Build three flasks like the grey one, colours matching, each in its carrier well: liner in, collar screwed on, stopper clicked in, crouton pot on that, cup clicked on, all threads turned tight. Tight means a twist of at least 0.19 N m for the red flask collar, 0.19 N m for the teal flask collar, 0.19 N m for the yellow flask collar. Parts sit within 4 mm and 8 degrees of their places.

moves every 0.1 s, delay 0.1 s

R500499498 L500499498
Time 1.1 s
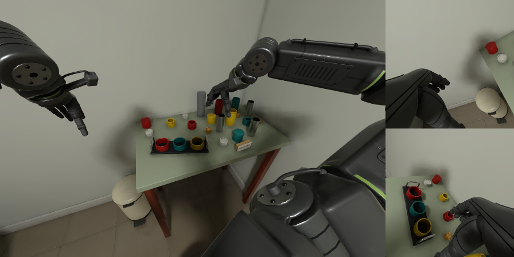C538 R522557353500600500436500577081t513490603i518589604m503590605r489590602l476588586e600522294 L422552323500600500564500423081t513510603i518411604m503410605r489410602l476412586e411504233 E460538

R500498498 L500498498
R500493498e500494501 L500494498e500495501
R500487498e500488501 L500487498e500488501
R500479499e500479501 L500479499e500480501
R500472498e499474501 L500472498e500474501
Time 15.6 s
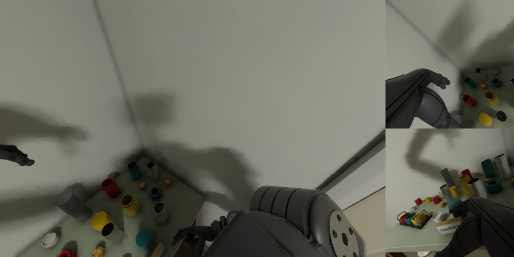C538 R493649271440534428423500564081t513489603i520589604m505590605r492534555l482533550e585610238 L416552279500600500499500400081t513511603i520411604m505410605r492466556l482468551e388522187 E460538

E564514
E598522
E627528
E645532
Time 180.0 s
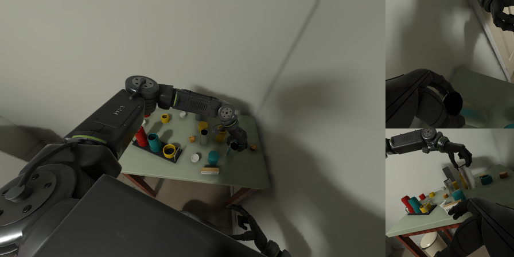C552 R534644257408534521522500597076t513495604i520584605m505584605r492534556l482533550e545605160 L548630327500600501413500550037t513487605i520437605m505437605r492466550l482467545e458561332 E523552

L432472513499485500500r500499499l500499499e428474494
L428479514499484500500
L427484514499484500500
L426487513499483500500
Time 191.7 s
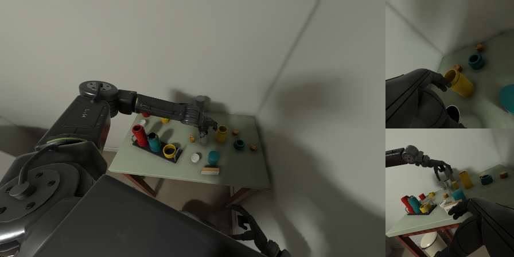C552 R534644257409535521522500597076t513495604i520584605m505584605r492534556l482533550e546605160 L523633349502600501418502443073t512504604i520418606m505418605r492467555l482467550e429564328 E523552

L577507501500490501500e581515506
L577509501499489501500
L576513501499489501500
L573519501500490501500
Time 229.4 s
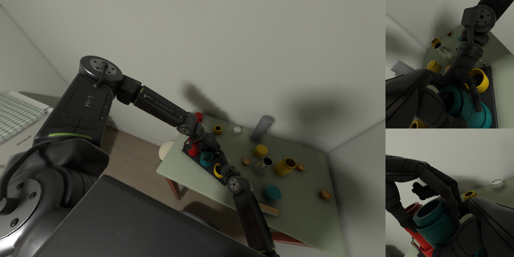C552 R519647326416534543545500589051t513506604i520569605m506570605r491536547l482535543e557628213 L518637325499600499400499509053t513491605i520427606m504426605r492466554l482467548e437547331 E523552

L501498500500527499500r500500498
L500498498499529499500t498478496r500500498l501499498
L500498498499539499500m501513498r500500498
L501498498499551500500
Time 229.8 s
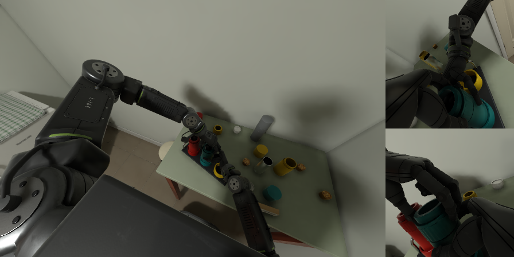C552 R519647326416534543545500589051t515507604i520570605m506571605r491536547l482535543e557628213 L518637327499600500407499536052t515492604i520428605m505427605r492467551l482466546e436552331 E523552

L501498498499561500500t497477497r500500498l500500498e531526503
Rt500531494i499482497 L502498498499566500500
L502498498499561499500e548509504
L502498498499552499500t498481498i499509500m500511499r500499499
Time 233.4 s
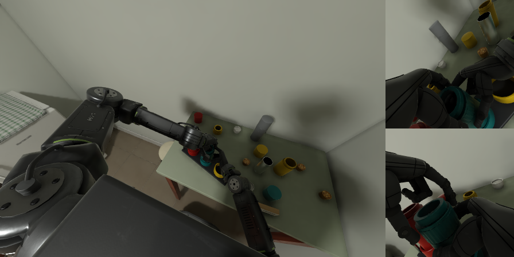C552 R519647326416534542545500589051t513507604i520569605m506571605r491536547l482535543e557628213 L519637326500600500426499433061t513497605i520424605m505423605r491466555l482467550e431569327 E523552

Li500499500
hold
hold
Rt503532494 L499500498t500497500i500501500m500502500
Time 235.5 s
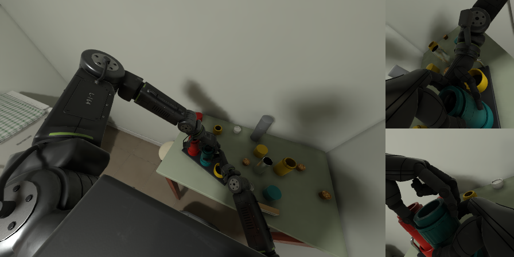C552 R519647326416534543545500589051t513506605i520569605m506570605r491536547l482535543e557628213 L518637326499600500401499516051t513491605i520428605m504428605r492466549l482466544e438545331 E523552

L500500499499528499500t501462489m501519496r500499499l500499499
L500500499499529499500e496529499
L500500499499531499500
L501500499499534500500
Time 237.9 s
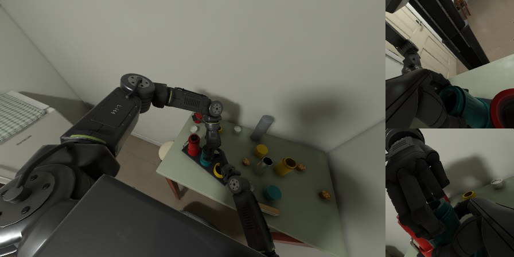C552 R519647326416535543546500589051t514506605i520569605m506570605r491536547l482535543e556628213 L519637326500600500494500600051t513491605i520428605m505427605r492464547l482465543e457561332 E523552

Lt500471494i499515499m500515498
Rt500532494m499485497 L500500498500501500500t500490499i500505500m500505499
Lt500501500i500499500m500499500
Lt499501500i500499500m500499500
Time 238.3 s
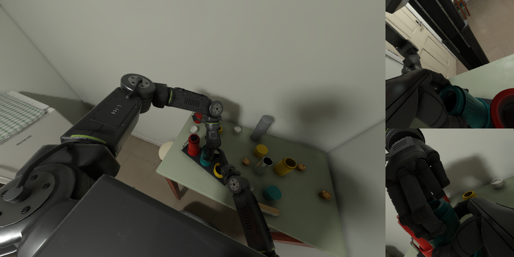C552 R519647326416534543546500589051t514506605i520569605m505570605r491536547l482535543e556628213 L519637326500600500494500600053t514492605i521427605m505427605r492464547l482465543e457561332 E523552

L500499499t499501500i500499500m500498500
L500499499500499500500t499501500i500498500m500498500
L500499499500490500500t499506499i500495500m500495500r500501501l500500501
L500499499500478500500t499510499i499491500m500492500r500500503
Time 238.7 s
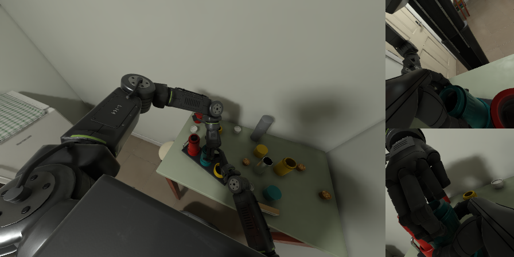C552 R519647326416534543545500589051t513506605i520569605m505570605r491536547l482535543e556628213 L519637326500600500495500600057t514494605i521425605m505425605r492464547l482465543e457561332 E523552

L499500499500462500500t499507500i499494500m501495500r500501503l500502504e469497500
L499500499500449500500t499502500i500499500m501499500r500502504l501503504
L498500499500440500500i500504500m501502500r500502505l501502504e456488498
L499499498500436500500m500502500l500500503
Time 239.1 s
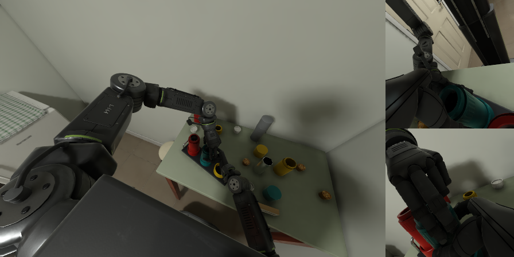C552 R519647326416534542545500589051t513506605i520569605m505570605r491536547l482535543e557628213 L519637326499600500457499591071t513502604i520418605m505419605r492466551l482467547e450561332 E523552

L499499498500435500500r500500503
L500499498501436499500t500497500i500502500m500502500l500500502
L500498498500444498500t500494501e492462499
L500497496500454498500t500487501i500505501m500505500r500500499l501500500e503464500
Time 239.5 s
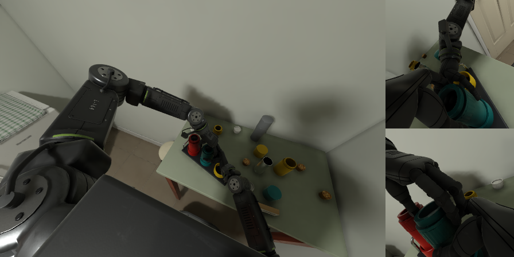C552 R519647326416534542545500589051t513506605i520569605m505570605r491536547l482535543e557628213 L518638327497600502410497544066t513500604i520422605m505421605r492466555l482467549e439554331 E523552

L501496495499468497500t500499500i500501500m500502500r500500501l501500500e504477500
Re501499501 L502497495498481498500t500503500e502489500
Lt500506499l500500501e501497500
Lt500503500
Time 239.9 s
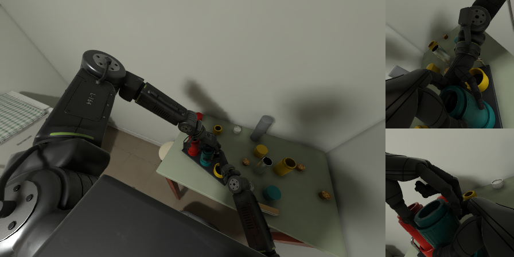C552 R519647326416534542545500589051t513506605i520569605m505570605r491536547l482535543e557628213 L519637326500600500401499512060t513497605i520423605m505424605r492466556l483467550e439546332 E523552

Lt500501500
L500499499
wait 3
L499500499t500496500i500505500m500505500
hold
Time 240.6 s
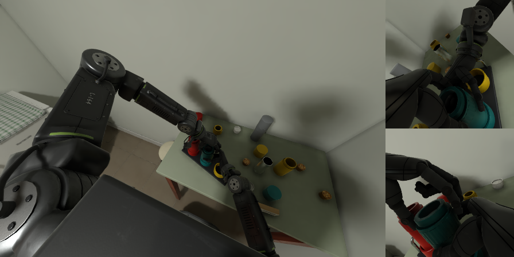C552 R519647326416534542545500589051t513506605i520569605m505570605r491536547l482535543e557628213 L519637326500600500400500510062t512498605i520423605m505424605r492466556l482467550e439545331 E523552

L498500499t500496500i500505500m500505500e498502500
Re501500501 L499499499501501500500t500496500i500501500m499500500e497503500
Lt500494500i500503500m500503500r500500499e499501500
Lt501480498i499511499m500511498r500500498l500500498
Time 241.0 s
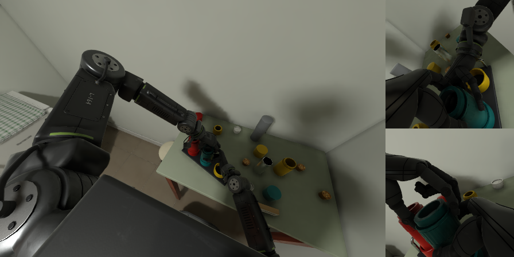C552 R519647326416534542545500589051t513506605i520569605m505570605r491536547l482535543e557628213 L518637326500600500400500510056t513495605i520427605m505427605r492466556l482467550e438546331 E523552

L500499498500500500500t502467493i499519498m500518496r500500497
Lt503464491i498521497m500520495l501500498
Lt503463490i498522497m499521495r500500498l501500498
L500499498500501500500t503463490r500500498e500500500
L500500498500509500500i498522497r500500498l500500498e501502500
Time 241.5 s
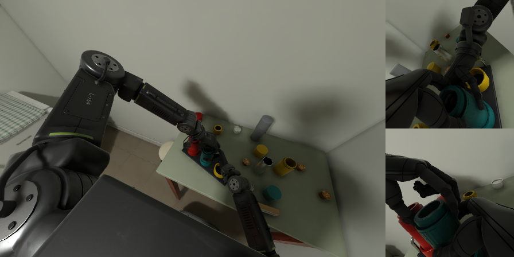C552 R519647326416534542545500589051t513506605i520569605m505570605r491536547l482535543e557628213 L518637326500600500401500510051t513492605i520428605m505428605r492466553l483467548e438546331 E523552

Re500501501 L500500499500517500500m500521495r500500498l500500498
L501500499500525500500e489529498
L501499499500529500500r500500498l500500498e486539497
L500499498499530499500t499463490r500500498
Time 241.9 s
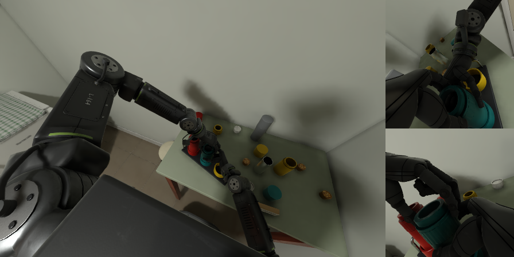C552 R519646326416534543545500589051t513506605i520569605m505570605r491536547l482535543e556628213 L518636327499600500402499519051t515492605i519428605m504429605r492466551l482467546e438548331 E523552

L499499498499523499500t497462489m501519495l500499498
hold
Lt495462489r499499499
Ri499485498m500487497
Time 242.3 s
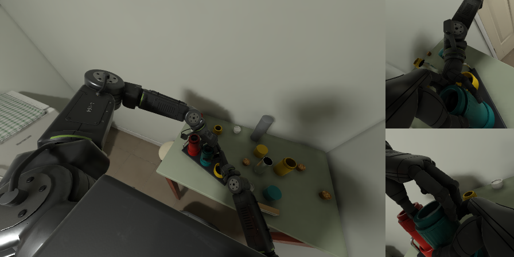C552 R519647326417535543546500589051t513505605i520568605m505569605r491536547l482535543e556628213 L518637326500600500411500545051t517492605i518428605m504430605r492466549l482467544e435557330 E523552

hold
Lt494463489r500499499l500499499
L500499498501504500500
L500499498501518500500
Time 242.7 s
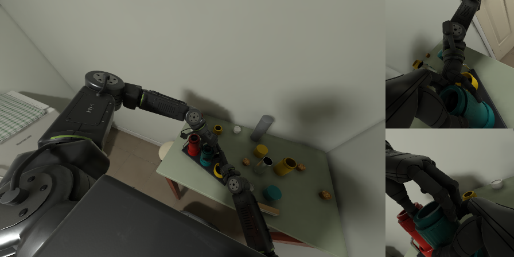C552 R519647326417535543546500589051t514505605i520568605m505569605r491536547l482535543e556628213 L518637326500600499412500547051t516492605i518428605m504430605r491465548l482466543e435558330 E523552

L501499499501533500500
L501499499500533500500t494462489i500522497m502519495r500499500
hold
hold
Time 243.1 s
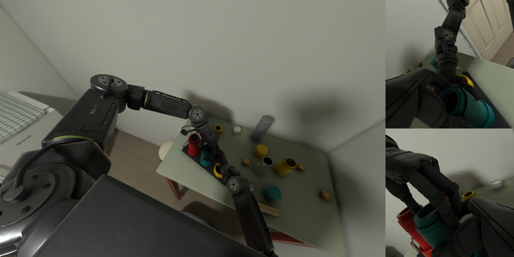C552 R519647326417535544546500589051t515506605i520569605m505569605r491536547l482535543e556628213 L519637326500600500425500566051t516492605i519428605m503430605r492465547l482465543e438561331 E523552

Lt492463489
Rt498533493
Lt491463489i500522497
Rt498525496i499489499m500490499
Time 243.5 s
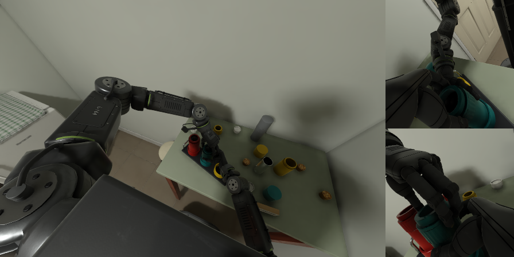C552 R518647326417535544547500588050t515506605i520568605m505569604r491536547l482535543e555628212 L519637326500600499430501572051t516492605i519428605m504429605r492464547l482465542e439562331 E523552

Rt499508500i500496500m500496500
Rt500499500i500501500m500501500 Lt491463489m502520495
Rt500499500i500501500
Rt500499500i500501500m500501500 Lt500464490
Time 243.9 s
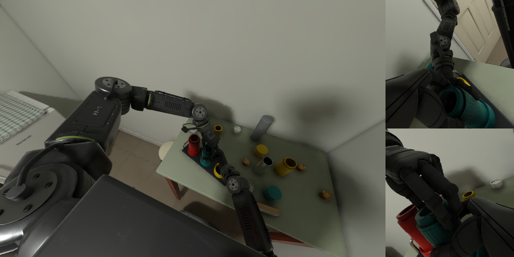C552 R519647326417535544547500588053t516505605i520570605m505570605r491536547l482535543e555628212 L519637326500600499431501572051t507492604i521428605m506428605r492464547l482465542e439562331 E523552

Rt500498500i500501500m500501500 Lt506464491i497519497m499522494
Rt499495500i500505500m500504500r500499501l500499501 Lt510464492
R499500499500500500500t498492499i500511500m500511500r500499504 Lt512464491m498522494
R501499498t498492499i500512500m501515500r500499503l500498504
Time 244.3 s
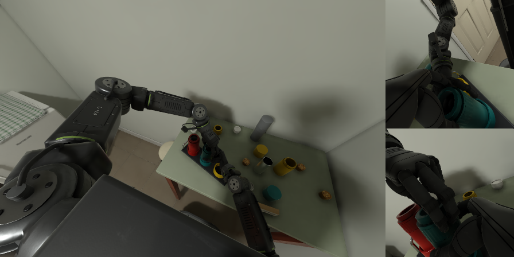C552 R519647326416534543545500589059t515502605i520574605m505574605r491535547l482535543e556628213 L518637326500600499432501573050t501491603i522430605m508428605r492464547l482465542e439562331 E523552

R508496495t498495500i500507500m500508500r500499506 L500499499t512463491i496519497
R517492490i500501500m500501500
R526489485 Lt510462490
R532486482r500500502l501500501
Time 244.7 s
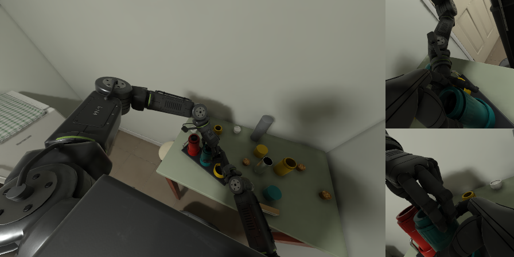C552 R521646325417535543546500589078t513494605i520584605m505585605r491534553l481533547e558628212 L519637326500600500432500573051t508493604i521430605m507429605r492464547l482465542e439562331 E523552

R532486482l501500501
R529488484l501500501 Lt507461490m498520495
R519491489l500500501
Rl500500501
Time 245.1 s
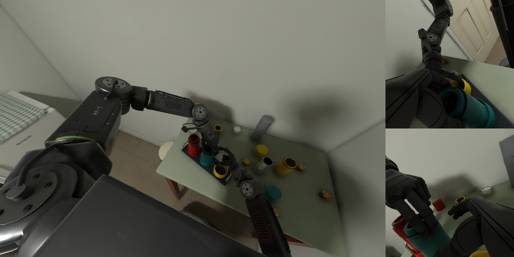C552 R530642320417534543546500589076t513495605i520583605m505584605r491534555l482533548e565626207 L518637326500600500432500573051t511493604i521429605m506429605r492464547l482465542e439562331 E523552

R504497497l500500502
hold
hold
hold
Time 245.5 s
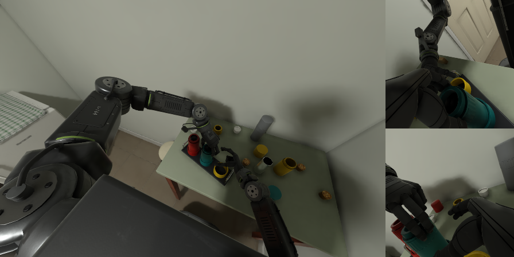C552 R532641319416534543546500589076t513495605i520583605m505584605r491534555l482533550e568625205 L518637326500600500432500573051t513493605i520429605m505430605r492464547l482465542e439562331 E523552

R500500497
R503500489499499501500e496500491
R507500473497498502500e489498477
R511499451495495503500e482495458
R515495429495492503500e476489441
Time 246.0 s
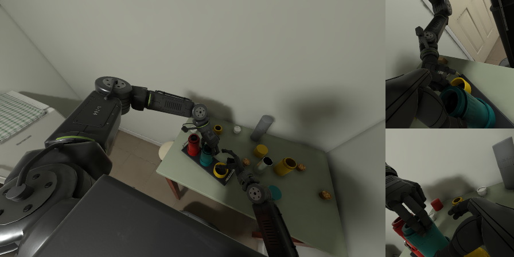C552 R533641317416534542545502589076t513495605i520583605m505584605r491534555l482533550e567625203 L518637326500600500432500573051t513493605i520429605m505430605r492464547l482465542e439562331 E523552

R516488411497488503500e472482430
R516480402501485501500e471474427
R512474403504484499500e473469431
R508473416506485498500e478469443
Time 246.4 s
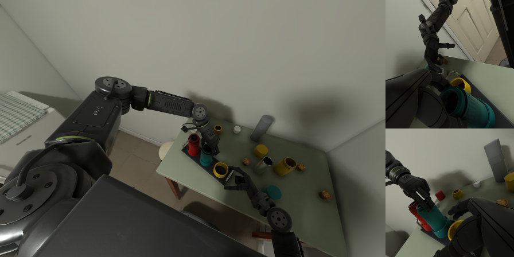C552 R538638290411534531535506594076t513495605i520583605m505584605r491534555l482533550e559621184 L518637326500600500432500573051t513493605i520429605m505430605r492464547l482465542e439562331 E523552

R504477438506488498500e485475460
R502485463e492485478
Re497493491
R500497493501497500500
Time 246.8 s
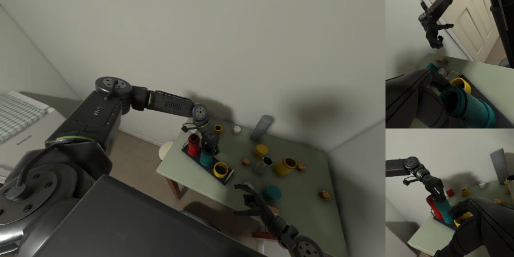C552 R540632272409534523525501597076t513495605i520583605m505584605r491534555l482533550e553613169 L519637327500600500432500573051t513493605i520429605m505430605r492464547l482465542e439562331 E523552

hold
hold
Lt502460489m500518495
hold
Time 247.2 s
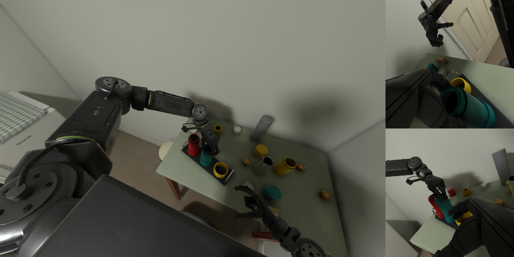C552 R540631271408534521522500597076t513495605i520583605m505584605r491534555l482533550e553612168 L519637327500600500432500573051t513493605i520429605m505430605r492464547l482465542e439562331 E523552

hold
hold
R499499499
hold
hold
R499500499
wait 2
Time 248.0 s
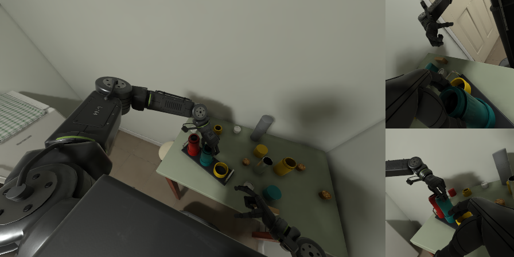C552 R540631271408534521522500598076t513495605i520583605m505584605r491534555l482533550e553612168 L518637327500600500432500573051t512493604i520429605m505430605r492464547l482465542e439562331 E523552

R496506491 Lt502477497i499511499m500511498
R493514483 L500499499500501500500t500498500i500501500m500501500
R488524471 Lt500501500i500499500m500499500
R485531464 Lt500501500i500499500m500499500
R485531464 Lt500501500i500498500m500498500
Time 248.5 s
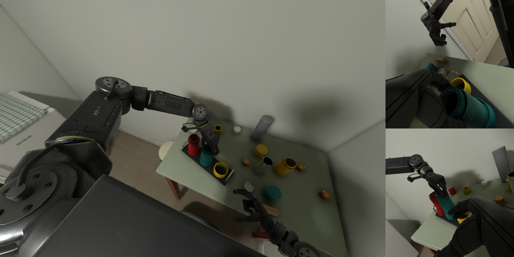C552 R538634267408534521522500598076t513495605i520583605m505584605r491534555l482533550e551610165 L519637326500600500432500573055t512496604i520428605m505429605r492464547l482465542e439562331 E523552

R487525470 L500498499t500501500i500497500m500498500
R492516480 L502490499t500507499i500493500m500492500r500501502l500501501
L506481500t501510499i500490500m500488500r500501503l500502504e503488502
L519475501t501507500m500492500l500501503
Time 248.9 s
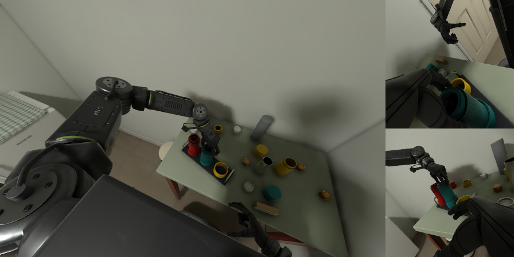C552 R534643258408534521522500597076t513495605i520583605m505584605r491534555l482533550e545605160 L519636327500600500432500574061t512498604i520424605m505425605r492464548l482465543e440562331 E523552

R499501498 L534475502t501502501i499497500m500497500r500501505l501501505
L549483503
L560492504i500501500r500501504e558502503
L565500504t500499500i500501500l500500502
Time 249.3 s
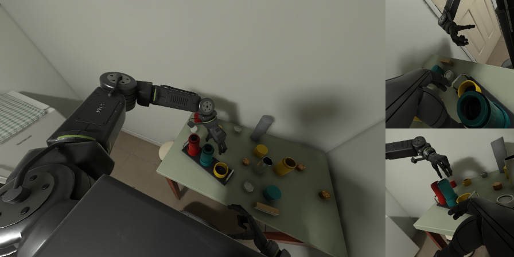C552 R534644257408534521522500598076t513495605i520583605m505584605r491534555l482533550e545605160 L527630328500600500432500574075t513505605i520417605m505417605r492466553l482467548e446559333 E523552

L565503504
L555504503r500500501
L543504502
L526502501
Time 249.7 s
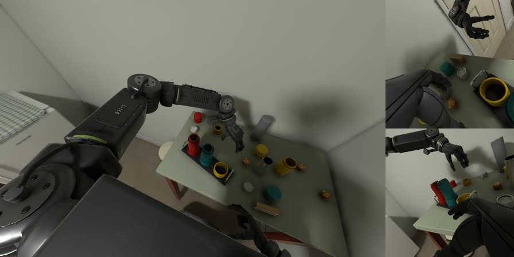C552 R534643257408534521522500598076t513495605i520583605m505584605r491534555l482533550e545605160 L545629329499600499432500574074t513504605i520418605m505417605r492466555l482467550e464561332 E523552

L513501500
hold
hold
hold
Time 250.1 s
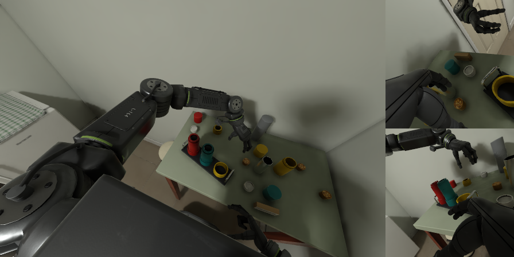C552 R534643257408534521522500598076t513495605i520583605m505584605r491534555l482533550e545605160 L552630329500600500432500574074t513504605i520418605m505417605r492466555l482467550e471563330 E523552

hold
hold
hold
L498499500
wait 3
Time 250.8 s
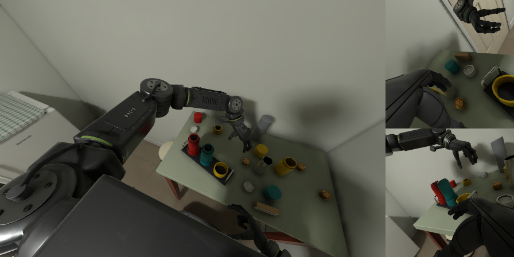C552 R534643257408534521522500598076t513495605i520583605m505584605r491534555l482533550e545605160 L552630330500600500432500574074t513504605i520418605m505417605r492466555l482467550e471563330 E523552

hold
B500497495
B501487481
B501475463
B502467451
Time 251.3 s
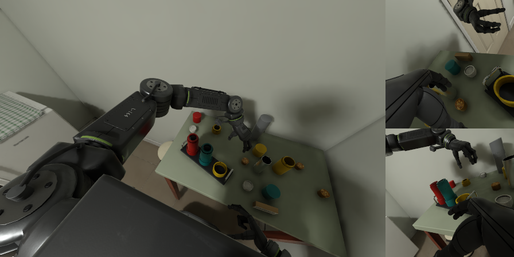C552 R534643256408535521522500598076t513495605i520583605m505584605r491534555l482533550e546605159 L553630330500600500432500574074t513504605i520418605m505417605r492466555l482467550e473563330 E523552

B501468452
L503500498 B501477466
B500490485
hold
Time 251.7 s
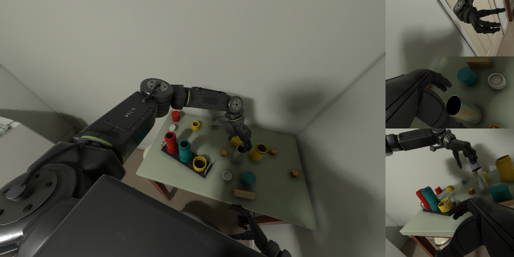C552 R532644257408533521522500598076t513495605i520583605m505584605r491534555l482533550e541605160 L551630330499600500432499574074t513504605i520418605m505417605r492466555l482467550e468563331 E523552

hold
hold
hold
hold
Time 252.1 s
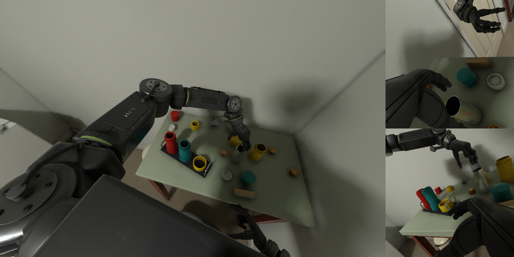C552 R534643257409535521522500598076t513495605i520583605m505584605r491534555l482533550e547605159 L553630330500600500432501574074t513504605i520418605m505417605r492466555l482467550e473563330 E523552

hold
hold
hold
hold
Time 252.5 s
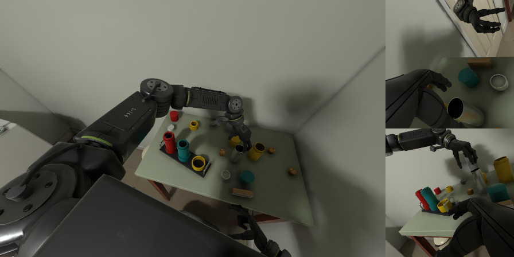C552 R533643257408534521522500598076t513495605i520583605m505584605r491534555l482533550e544605160 L552630330500600500432500574074t513504605i520418605m505417605r492466555l482467550e470563330 E523552

hold
hold
L506500499500496500500
L512500500500491500500
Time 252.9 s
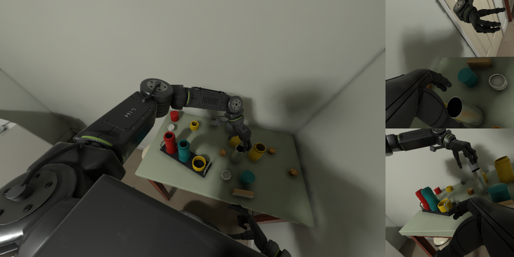C552 R534643257408534521522500598076t513495605i520583605m505584605r491534555l482533550e545605160 L552630330500600500432500574074t513504605i520418605m505417605r492466555l482467550e471563330 E523552

L522501501500484500500
L529501502500479500500
L535502502500476499500t500499500m500501500
L538501502501474499500
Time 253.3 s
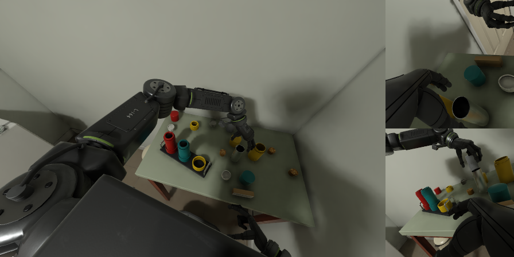C552 R534643257408534521522500598076t513495605i520583605m505584605r491534555l482533550e545605160 L557631330499600499423500564074t513504605i520418605m505417605r492466555l482467550e474564329 E523552

L539501502501473499500e527494492
L539501503501472499500e529490490
L539502503501472499500
L539502503501472499500
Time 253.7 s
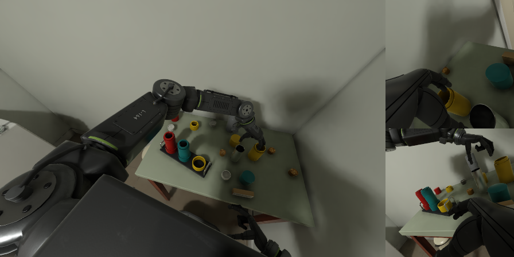C552 R534643257408534521522500598076t513495605i520583605m505584605r491534555l482533550e545605160 L569631331499600500409500541072t513503605i520418605m505418605r492466555l482467550e481562327 E523552

L538502503501474499500
L536503502501476499500e532499482
L528508501501481499500e525509484
L520512500500486499500e518514486
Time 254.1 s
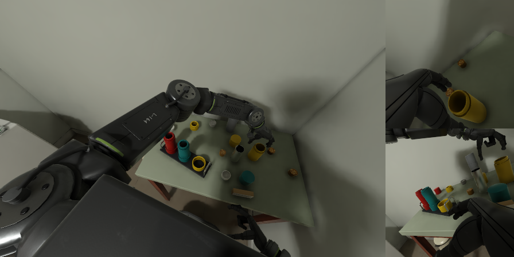C552 R533644257408534521522500598076t513495605i520583605m505584605r491534555l482533550e544605160 L579633332500600500402500518072t513503605i520418605m505418605r492466555l482467550e491561322 E523552

L510511500e510514491
Le505509495
hold
L499500500501499500500
